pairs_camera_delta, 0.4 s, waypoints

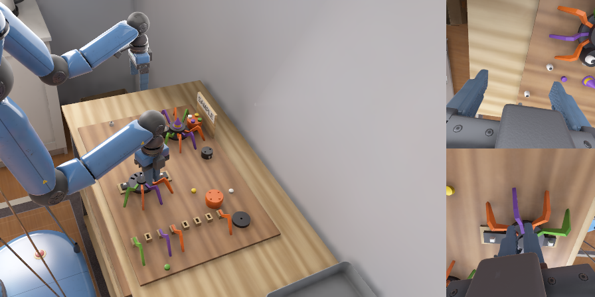R -224 92 1386, -11 73 67, -73 40 -55, 13. L -312 -260 1640, -12 73 67, 45 64 -62, 94. Camera 1119, 12 -73 -67

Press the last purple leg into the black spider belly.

R: position x=+44 y=+118 z=-95 rotation rx=-1.5 ry=+10.0 rz=+9.4 grip=+10 | L: position x=+0 y=+0 z=+0
